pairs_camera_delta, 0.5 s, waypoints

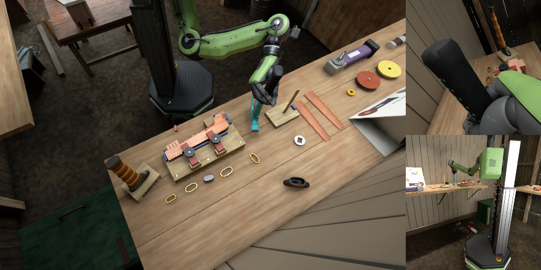R 217 -104 689, 41 89 19, -90 43 -3, 0, tips 15 43 122, 21 50 125, 7 45 124, -12 51 121. Base. Camera 1623, -1 -43 -90

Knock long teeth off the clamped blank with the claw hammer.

position x=+1 y=-1 z=-1 rotation rx=-0.1 ry=+0.0 rz=-0.1 thumb thumb_x=+2 thumb_y=+27 thumb_z=-15 index index_x=-2 index_y=-21 index_z=-11 middle middle_x=-2 middle_y=-8 middle_z=-5 ring ring_x=+0 ring_y=-2 ring_z=+0 | base forward=+0 left=+0 turn_left=+5.0
